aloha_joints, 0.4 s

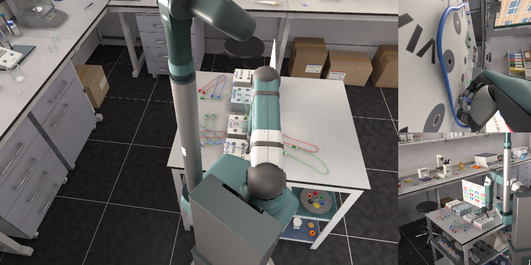R joints -35 67 113 -56 -56, 517 295 45, 68 -14 -72, 23 97 4, 2, tips 16 34 106, 18 57 108, 7 45 63. Torso joints 822. Base. Camera -366 -159 1173, 46 45 -76, 66 -75 -5
[-0.608, 1.163, 1.970, -0.975, -0.980, 0.02, 0.016, 0.034, 0.106, 0.018, 0.057, 0.108, 0.007, 0.045, 0.063, 0.822, 0.000, 0.000, 0.000]

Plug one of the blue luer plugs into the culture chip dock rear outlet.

[-0.609, 1.154, 1.976, -0.971, -0.982, 0.00, 0.020, 0.050, 0.097, 0.022, 0.041, 0.098, 0.007, 0.045, 0.063, 0.822, 0.000, 0.000, 0.001]
